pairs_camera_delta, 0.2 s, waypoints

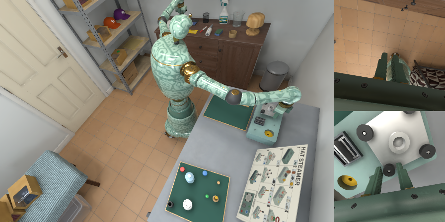R 705 25 1001, 19 54 82, 71 -65 27, 31. L 161 -979 1648, 18 55 82, 83 35 -42, 11. Base. Camera 1072, -19 -55 -81

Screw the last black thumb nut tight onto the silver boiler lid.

R: position x=+0 y=+0 z=+0 rotation rx=-0.1 ry=-0.5 rz=-0.8 | L: position x=+0 y=+0 z=+0 | base forward=+0 left=+0 turn_left=+0.0
